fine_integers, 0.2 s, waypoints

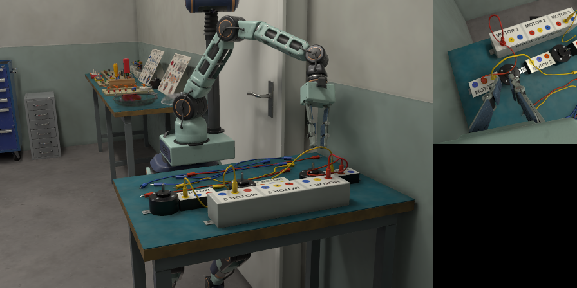R 595 256 956, 44 -21 -87, -14 -98 16, 22. Base. Camera 1827 -480 1333, -92 30 -26, 32 95 -2
59513,25559,95588,28637,-1401,6899,2221,0,0,0

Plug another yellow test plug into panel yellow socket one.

58011,20107,97558,28245,1936,3962,2144,-1,29,0
